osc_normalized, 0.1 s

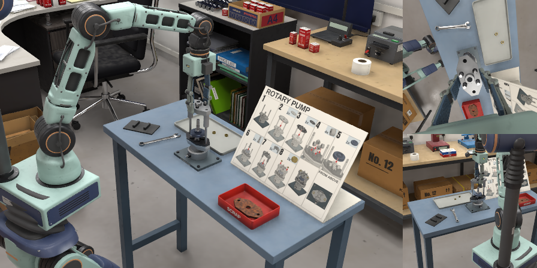R 471 -211 217, 0 0 -100, 97 -25 0, 53. Base. Camera -782 -1147 981, 70 52 -49, 60 -80 2

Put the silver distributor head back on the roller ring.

[0.001, -0.001, -0.045, 0.000, 0.000, 0.000, 0.40, 0.000, 0.000, 0.000]
